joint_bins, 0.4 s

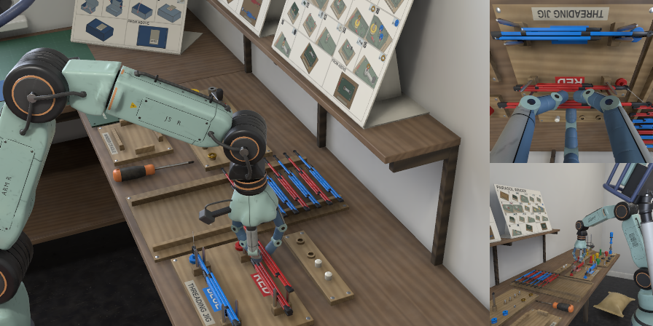R joints 21 4 97 7 62 -84, 454 -150 86, 7 0 -100, 49 87 3, 16, tips 0 -14 146, 12 5 145, -19 10 147. Torso joints 25. Base. Camera 73 -1149 952, 29 80 -53, 93 -36 -4

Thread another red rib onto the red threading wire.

128 129 131 128 124 128 3 128 128 128 128 128 128 128 128 128 128 128 128 128
